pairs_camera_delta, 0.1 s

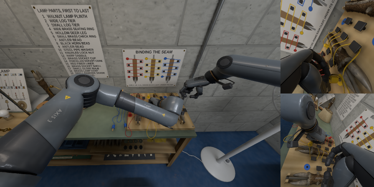R 270 20 533, 0 76 64, -90 -29 34, 4, tips 18 32 107, 25 60 109, 6 44 75, -13 40 67. L 68 111 607, -42 67 61, 10 70 -70, 0, tips 15 -41 107, 24 -50 109, 6 -45 63, -14 -43 56. Base. Head 0 40. Camera 1280, 0 -77 -64

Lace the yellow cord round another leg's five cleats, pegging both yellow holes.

R: position x=+0 y=+0 z=+0 grip=+1 thumb thumb_x=+0 thumb_y=+0 thumb_z=+0 index index_x=+0 index_y=+0 index_z=+0 middle middle_x=+0 middle_y=-1 middle_z=+1 ring ring_x=+0 ring_y=+0 ring_z=+0 | L: position x=+7 y=+3 z=+1 rotation rx=+0.0 ry=+0.0 rz=+0.1 thumb thumb_x=+3 thumb_y=-7 thumb_z=-3 index index_x=-1 index_y=+7 index_z=-5 middle middle_x=+0 middle_y=+0 middle_z=+0 ring ring_x=+0 ring_y=+0 ring_z=+0 | base forward=+0 left=+0 turn_left=+0.0
